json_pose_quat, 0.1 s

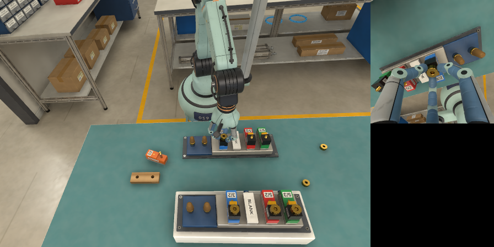R 368 54 111, 0 0 -100, -80 -61 0, 24, tips 0 -20 147, 18 10 146, -16 11 146. Base. Camera 857 -22 758, -65 -8 -76, -3 100 -8
{"arm": {"position": [0.368, 0.054, 0.111], "rotation": [0.002, -0.896, 0.444, 0.001], "gripper": 0.024, "thumb": [0.000, -0.020, 0.147], "index": [0.018, 0.010, 0.146], "middle": [-0.016, 0.011, 0.146]}, "base": [0.000, 0.000, 0.000]}

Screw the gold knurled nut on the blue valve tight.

{"arm": {"rotation": [0.001, -0.897, 0.442, 0.001], "gripper": 0.029, "thumb": [0.000, -0.022, 0.147], "index": [0.020, 0.011, 0.146], "middle": [-0.019, 0.012, 0.146]}}
